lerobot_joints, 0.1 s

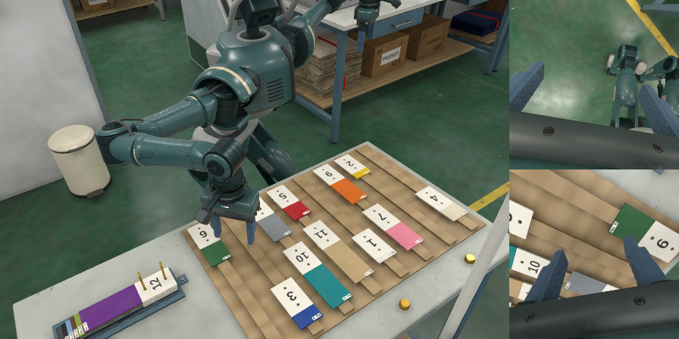R joints 74 109 -62 109 -81 101 -99, 264 -540 921, 0 -1 -100, -98 -19 0, 66. L joints 171 83 -133 125 -61 115 -135, 273 359 1014, 1 1 -100, 1 -100 -1, 110. Torso joints 262. Base. Camera 609 -1002 1570, -40 66 -63, 88 48 -6
{"right_j1.pos": 74.4, "right_j2.pos": 109.4, "right_j3.pos": -62.0, "right_j4.pos": 109.2, "right_j5.pos": -81.4, "right_j6.pos": 100.9, "right_j7.pos": -99.2, "right_grip.pos": 60, "left_j1.pos": 170.6, "left_j2.pos": 83.3, "left_j3.pos": -133.2, "left_j4.pos": 125.2, "left_j5.pos": -61.3, "left_j6.pos": 115.3, "left_j7.pos": -134.5, "left_grip.pos": 100, "t1.pos": 262.4, "forward.pos": 0.0, "left.pos": 0.0, "turn_left.pos": 0.0}

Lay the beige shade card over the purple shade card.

{"right_j1.pos": 73.6, "right_j2.pos": 100.7, "right_j3.pos": -59.3, "right_j4.pos": 111.5, "right_j5.pos": -82.4, "right_j6.pos": 102.5, "right_j7.pos": -100.6, "right_grip.pos": 60, "left_j1.pos": 170.7, "left_j2.pos": 83.2, "left_j3.pos": -133.1, "left_j4.pos": 125.1, "left_j5.pos": -61.2, "left_j6.pos": 115.3, "left_j7.pos": -134.6, "left_grip.pos": 100, "t1.pos": 261.5, "forward.pos": 0.0, "left.pos": 0.0, "turn_left.pos": 0.0}
